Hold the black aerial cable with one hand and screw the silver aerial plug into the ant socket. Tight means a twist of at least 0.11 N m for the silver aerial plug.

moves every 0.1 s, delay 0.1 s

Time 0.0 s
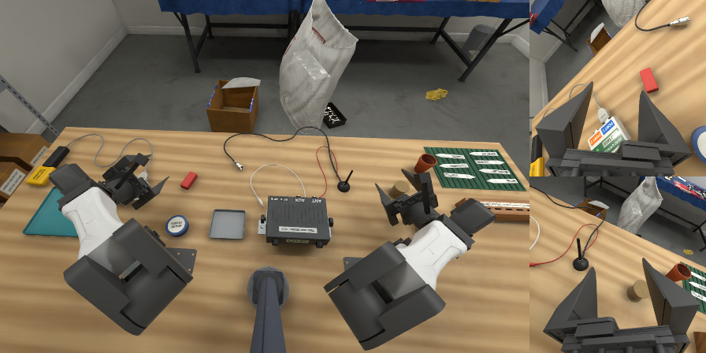C555 R585627343485539591579449535075 L425628353524555580556559443075

hold
R499495503499497498500
R498486507497492494496
R497477513496488489500
R495471517496485487497
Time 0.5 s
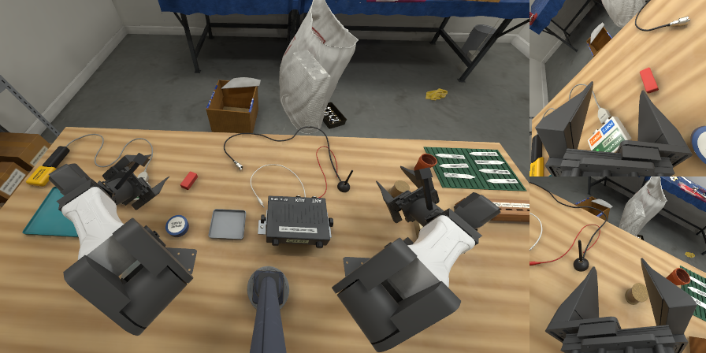C555 R584624344480542589574447541071 L425628353524555580556559443075

R493471520496483486500
R492472524495481485497
R490472529495478482500
R487474533496476481496
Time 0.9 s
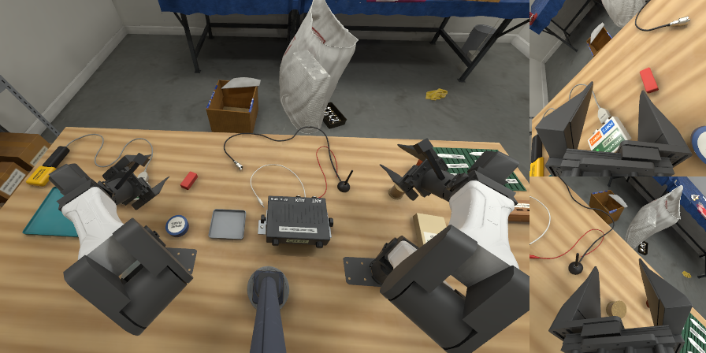C555 R582613353469550581550436558065 L425628353524555580556559443075

R482477536497474480500
R476482538498472479497
R469487541498470478500
R463491544499468477496
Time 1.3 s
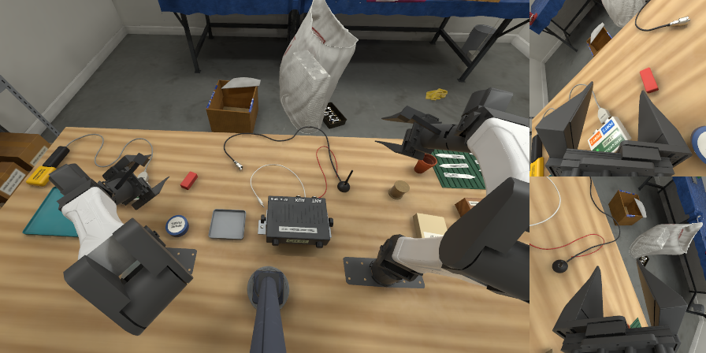C555 R574604368458562566508430571058 L425628353524555580556559443075

R457497542500467478500
R451505538501467478496
R445512532502468479500
R440515527503468480496
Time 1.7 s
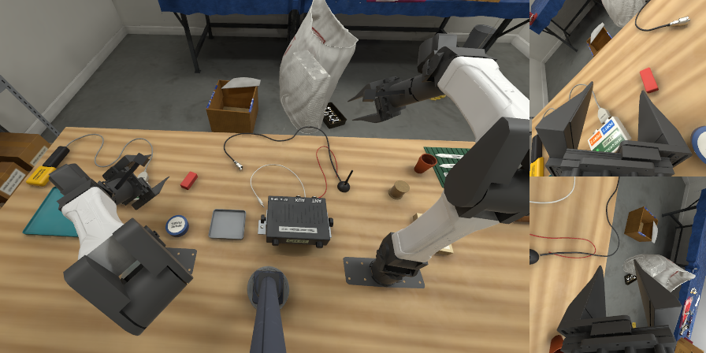C555 R557602384453574548458433561050 L425628353524555580556559443075

R439519521503468481500
R438523515503469482496
R437528508504470482500
R436530502504471483500
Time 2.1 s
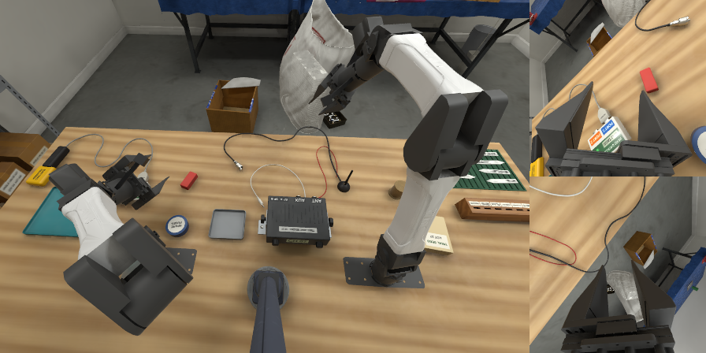C555 R534608392454582534423444531042 L425628353524555580556559443075

R437531497504471484500
R440531491505472485500
R444532486505474486500
R448533482505475487500
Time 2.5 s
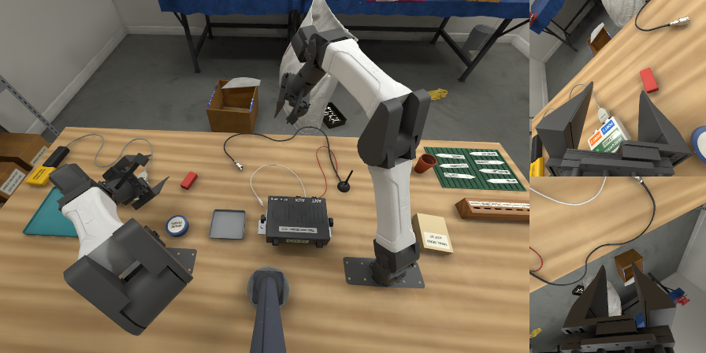C555 R509619391460588524409460495042 L425628353524555580556559443075

R452534481505476488500
R457534480504478488500
R461533480505479489500
R465533481505480491500
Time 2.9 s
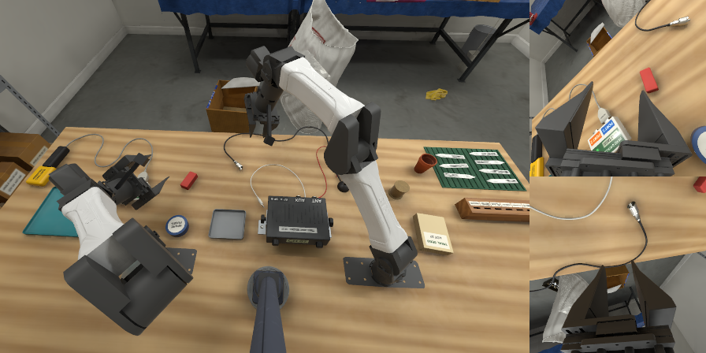C555 R491630384466592520410474464042 L425628353524555580556559443075

R470534481504482492500
R474537483504484492500
R480530485504488494500
R484519488504491496500
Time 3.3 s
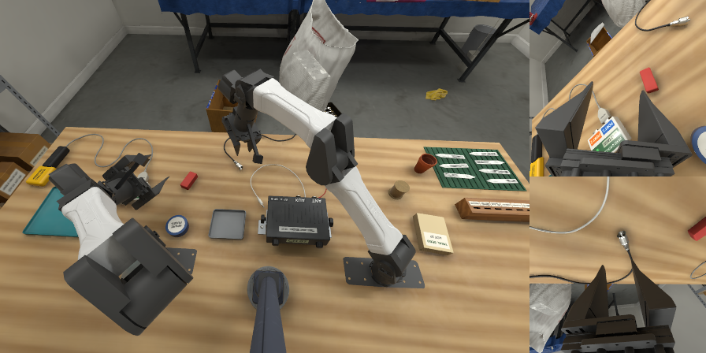C555 R480641377470594518419485443042 L425628353524555580556559443075

R490510492503494498500
hold
hold
hold
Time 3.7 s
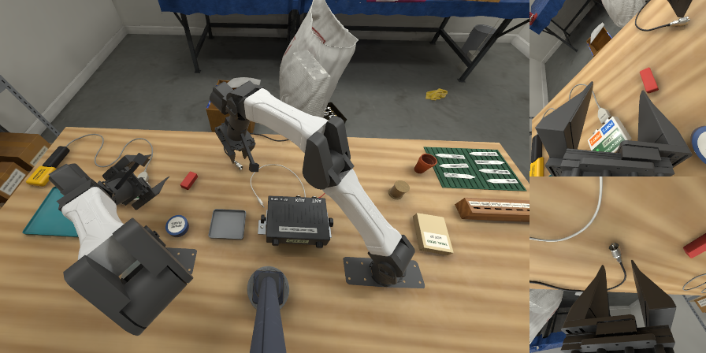C555 R477645374471594518422488438042 L425628353524555580556559443075

R499498500502499500497
R496500497501497501500
R494503494501494502500
R493505495501493502500
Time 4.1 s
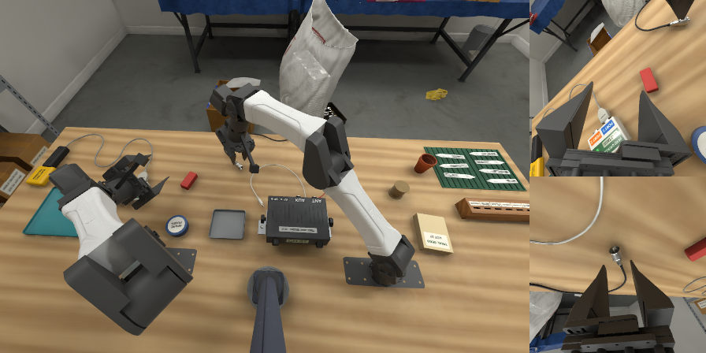C555 R476646373471594516423487437039 L425628353524555580556559443075

R494508496501494502500
R496511498500495501500
R498516498499496500470
R498512498499497500500
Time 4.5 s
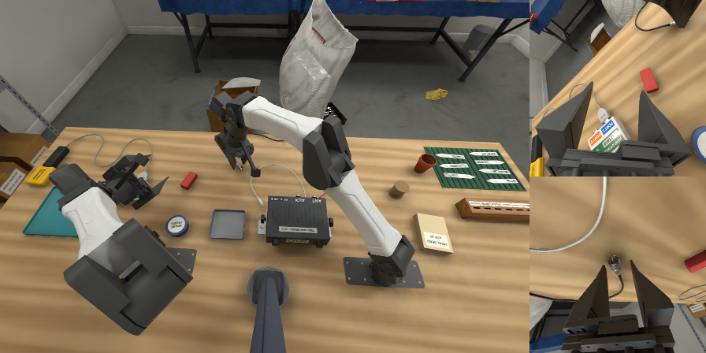C555 R476651372470594515427487432037 L425628353524555580556559443075

hold
hold
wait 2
R505494498499499500500 L507493503500507501500
R512479498499500501500 L514486506501515501494
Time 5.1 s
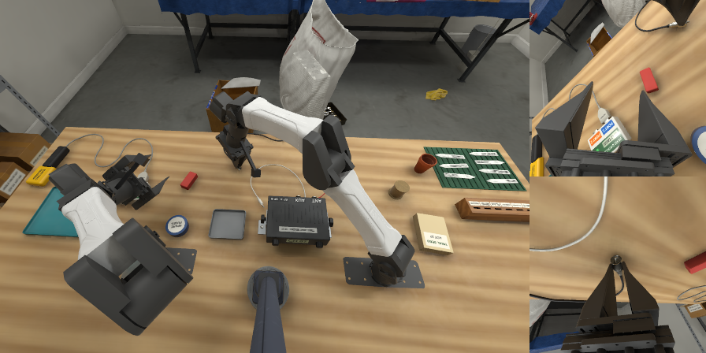C555 R475651373470594515428488432017 L425628353524555580556559442075

R523471495498504503500 L519479509502521503500
R533468496497510506500 L520478510503523504496
R541470495496515508500 L523479511503525503500
R543475494496518509500 L525479512504527503496
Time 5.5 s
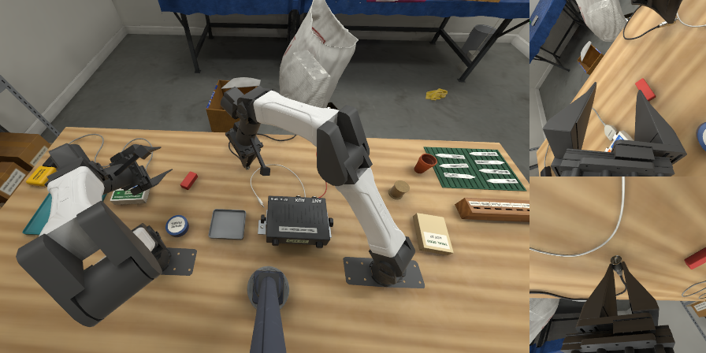C555 R486646370469594513423483439017 L432622357543555572537562431065

R546482489495518509500 L528478514505530503500
R547488487494518508500 L530479515506531502495
R549493484492518507500 L534482517507533501500
R548496484492518507500 L537485518507534501495
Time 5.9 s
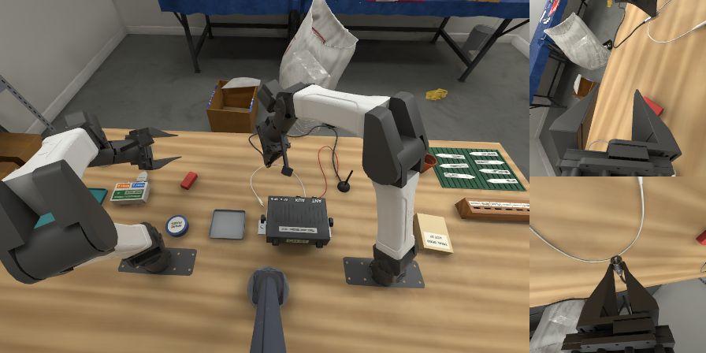C555 R504641367464592514413472460017 L443614362566552554505568427056

R548497483493518507500 L543489519508536500500
R546497482494518507500 L549493519509536498494
R543498479494518508500 L555500517510536496500
R540500476494517508500 L560507515510536495495
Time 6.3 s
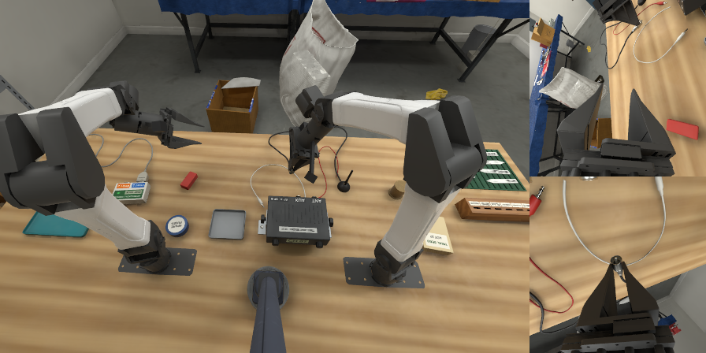C555 R523641360460591514409462485017 L460610369585548523473576441045

R533502475494515506500 L565514510510535493500
R524502476495512505500 L569519505509534492500
R513502478 L568523497508532492500
R506502480499502502500 L566527491508530491500
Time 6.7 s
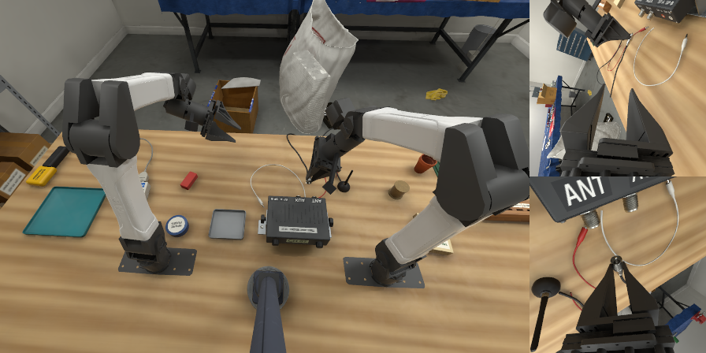C555 R535643351457589515410456504017 L484616373591539488459586469040

R501501487 L563530485507526491500
L560532482506523491500
L555532479505519492500
L549531477504516492500
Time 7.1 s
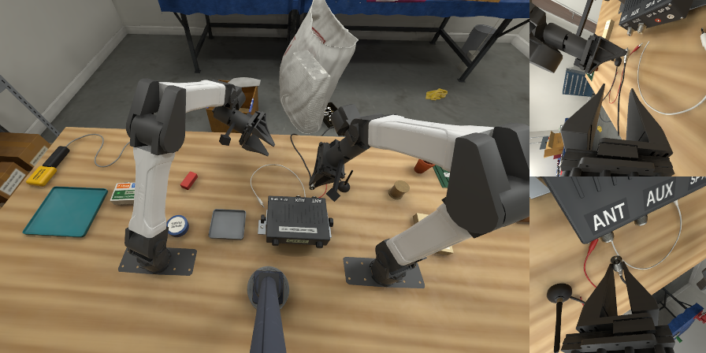C555 R536644347457589515410456504017 L507627367586532460462592491040

L543530476503514493500
L536528477502511495500
L528524478500508497500
L520518479499505498500
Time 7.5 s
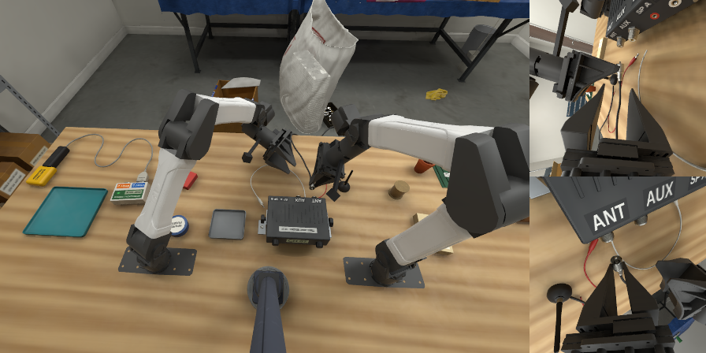C555 R536644347457589514410456505017 L523637358580528447467595500040

L511513484
L504509490497501500500
hold
L501501498
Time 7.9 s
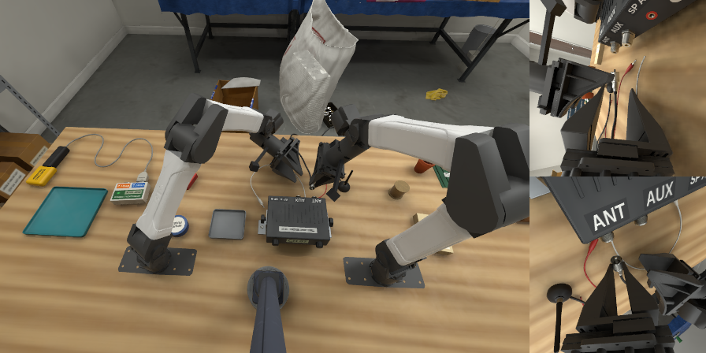C555 R536644347457589514410456505017 L526641354579526445469595501040

hold
R499498498501501501500
R500497495506500500500
R501496493510500500500
R501496490512500500500
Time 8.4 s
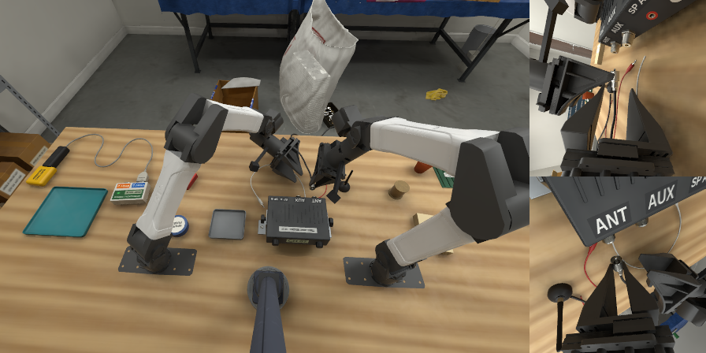C555 R536643347457588518410456502017 L526641354579526445469595501040

R501496489512501500500
R502498488
R502500488502501499500
R502501491
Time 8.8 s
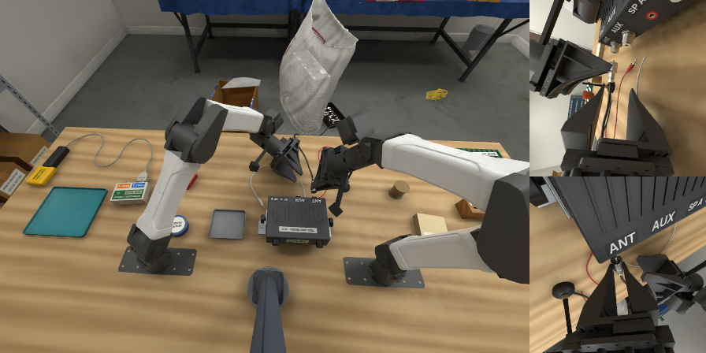C555 R536642343457585529410456497017 L526641354579526445469595501040

hold
hold
hold
hold
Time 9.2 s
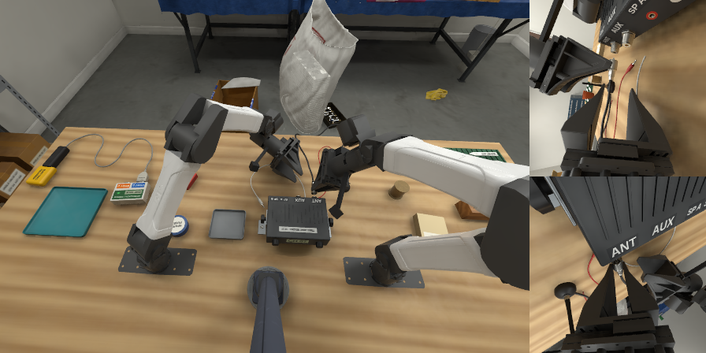C555 R536642342457585530410456497017 L526641354579526445469595501040

hold
R501501495
R500500494501501500500
R500500492
R500501492
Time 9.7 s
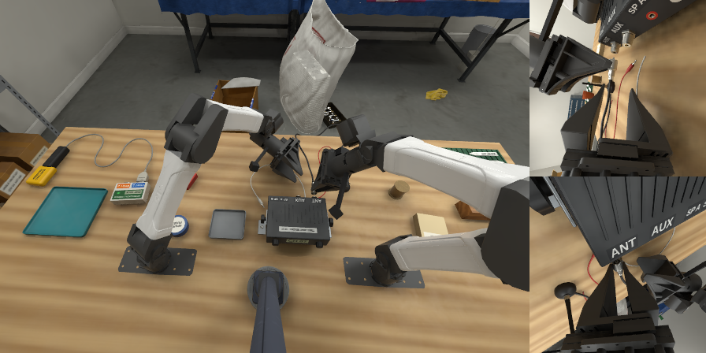C555 R536641342457585530410456497017 L526641354579526445469595501040

R500502491499500499500
R501504487497500499500
R503505479493499499500
R504508470489499498500
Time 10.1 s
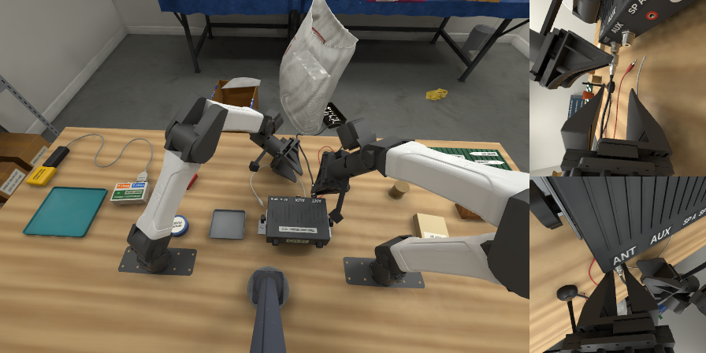C555 R536641339457585530411455497017 L526641354579526445469595501040

R505511464486498497500
R506513457483497497500
R507514450480496497500
R507515443477495497500
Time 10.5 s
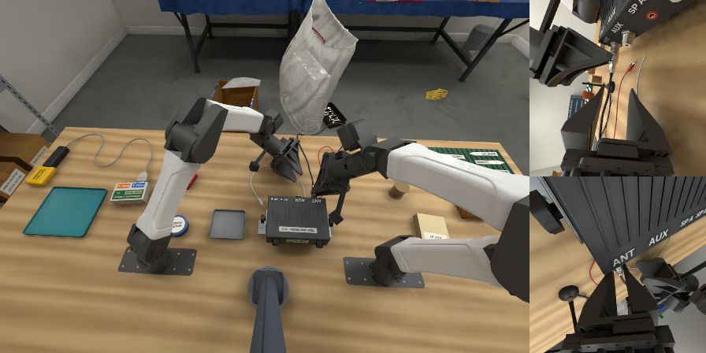C555 R536641338456585530411455497017 L526641354579526445469595501040

R509515436473494496500
R510516432470494496500
R510516430
hold
hold
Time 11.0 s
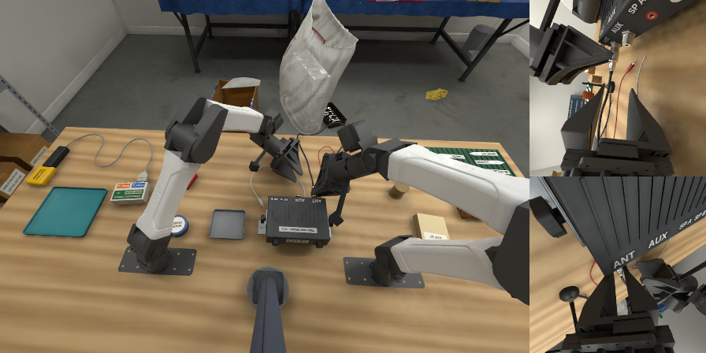C555 R535641337456585529411455497017 L526641354579526445469595501040

R508513444475495497500 L506499502501495500500
R506511456480496498500 L512497506504489500500
R504509465484497499500 L516495506506485499500
R503507472487497499500 L520492506507483498500
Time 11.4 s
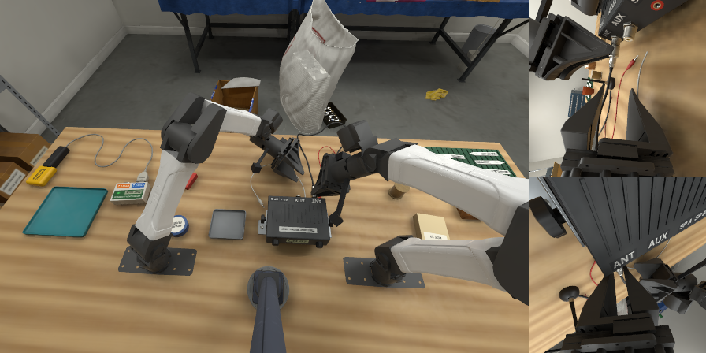C555 R536641337456585530411455497017 L528642355583527451468595499040

R502506477489497499500 L522491503506483497500
R501505480491498499500 L522493501505484497487
R501505481 L518500500503489498500
L514507500501495500472
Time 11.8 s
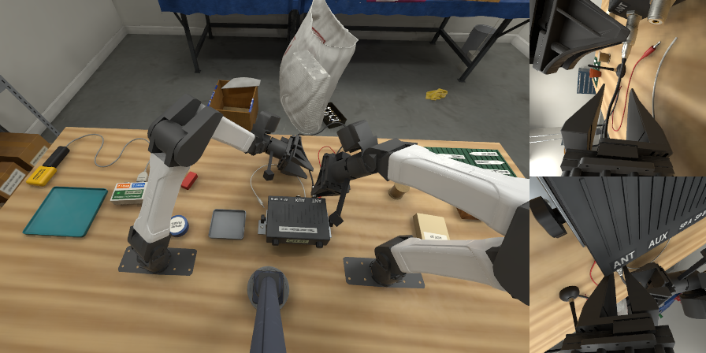C555 R535641338456585531411455497017 L536641357592528473471596498033

L509507500
hold
hold
hold
